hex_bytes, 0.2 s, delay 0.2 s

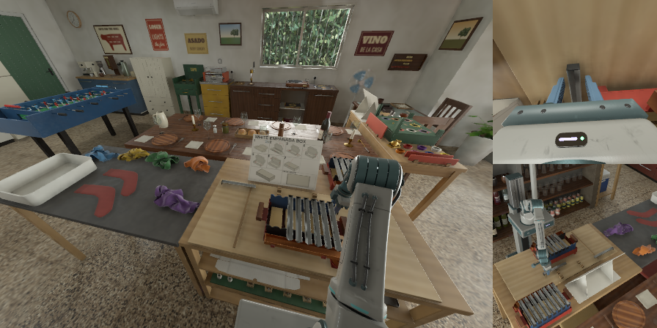R 446 687 546, -11 99 3, -22 0 -98, 39. Base. Camera 726, 0 59 81, 100 0 0

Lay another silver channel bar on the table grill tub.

8008018008187F87FEE7C800800800
